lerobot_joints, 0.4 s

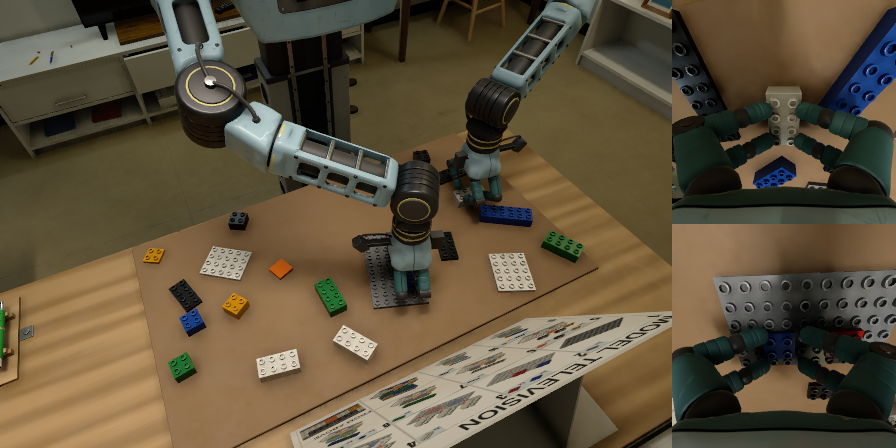R joints 67 12 -95 64 -106 72 76, 501 -37 11, -1 1 -100, -94 33 1, 27, tips 19 -21 108, 19 22 109, -19 22 109, -19 -22 109. L joints 67 49 -102 111 -117 69 61, 381 177 18, 0 0 -100, 99 -13 0, 20, tips 19 18 110, 19 -18 110, -19 -18 110, -19 18 110. Torso joints 737. Base. Camera 879 -295 682, -62 22 -75, 39 92 -5
{"right_j1.pos": 67.0, "right_j2.pos": 11.5, "right_j3.pos": -95.2, "right_j4.pos": 64.5, "right_j5.pos": -106.4, "right_j6.pos": 71.7, "right_j7.pos": 75.8, "right_grip.pos": 24, "right_thumb_x.pos": 18.5, "right_thumb_y.pos": -21.3, "right_thumb_z.pos": 108.5, "right_index_x.pos": 18.6, "right_index_y.pos": 21.6, "right_index_z.pos": 108.7, "right_middle_x.pos": -18.6, "right_middle_y.pos": 21.7, "right_middle_z.pos": 108.8, "right_ring_x.pos": -18.6, "right_ring_y.pos": -22.0, "right_ring_z.pos": 108.8, "left_j1.pos": 66.8, "left_j2.pos": 49.3, "left_j3.pos": -102.0, "left_j4.pos": 110.9, "left_j5.pos": -116.5, "left_j6.pos": 68.9, "left_j7.pos": 61.0, "left_grip.pos": 18, "left_thumb_x.pos": 18.5, "left_thumb_y.pos": 17.7, "left_thumb_z.pos": 109.5, "left_index_x.pos": 18.6, "left_index_y.pos": -18.4, "left_index_z.pos": 109.8, "left_middle_x.pos": -18.6, "left_middle_y.pos": -18.1, "left_middle_z.pos": 109.7, "left_ring_x.pos": -18.6, "left_ring_y.pos": 18.0, "left_ring_z.pos": 109.5, "t1.pos": 736.5, "forward.pos": 0.0, "left.pos": 0.0, "turn_left.pos": 0.0}

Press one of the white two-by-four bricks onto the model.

{"right_j1.pos": 69.4, "right_j2.pos": 18.0, "right_j3.pos": -94.1, "right_j4.pos": 69.9, "right_j5.pos": -104.8, "right_j6.pos": 73.7, "right_j7.pos": 72.6, "right_grip.pos": 31, "right_thumb_x.pos": 18.5, "right_thumb_y.pos": -27.5, "right_thumb_z.pos": 109.9, "right_index_x.pos": 18.6, "right_index_y.pos": 24.9, "right_index_z.pos": 109.4, "right_middle_x.pos": -18.6, "right_middle_y.pos": 25.0, "right_middle_z.pos": 109.6, "right_ring_x.pos": -18.6, "right_ring_y.pos": -26.3, "right_ring_z.pos": 109.4, "left_j1.pos": 66.9, "left_j2.pos": 49.6, "left_j3.pos": -101.9, "left_j4.pos": 111.2, "left_j5.pos": -116.4, "left_j6.pos": 69.1, "left_j7.pos": 61.1, "left_grip.pos": 5, "left_thumb_x.pos": 18.5, "left_thumb_y.pos": 13.0, "left_thumb_z.pos": 106.7, "left_index_x.pos": 18.6, "left_index_y.pos": -11.3, "left_index_z.pos": 106.0, "left_middle_x.pos": -18.6, "left_middle_y.pos": -11.1, "left_middle_z.pos": 105.8, "left_ring_x.pos": -18.6, "left_ring_y.pos": 11.3, "left_ring_z.pos": 105.7, "t1.pos": 736.5, "forward.pos": 0.0, "left.pos": 0.0, "turn_left.pos": 0.0}
